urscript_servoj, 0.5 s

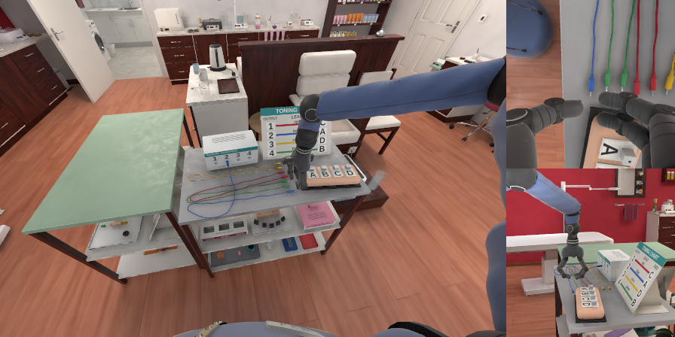R joints 101 39 -117 111 -68 1 151, 701 -210 83, -1 0 -100, 99 15 -1, 19, tips 0 -21 158, 15 20 161, -15 20 160. Torso joints 777. Base. Camera 139 -7 744, 70 -1 -71, -2 -100 0
servoj([1.7619, 0.6820, -2.0437, 1.9333, -1.1926, 0.0188, 2.6415])
rq_move(224)
set_thumb([0.000, -0.021, 0.158])
set_index([0.015, 0.020, 0.161])
set_middle([-0.015, 0.020, 0.160])
set_torso([0.777])
set_base([0.000, 0.000, 0.0000])

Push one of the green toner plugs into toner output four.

servoj([1.7229, 0.6813, -2.0500, 1.9524, -1.1493, -0.0691, 2.6643])
set_thumb([0.000, -0.021, 0.159])
set_base([0.000, 0.000, 0.0003])
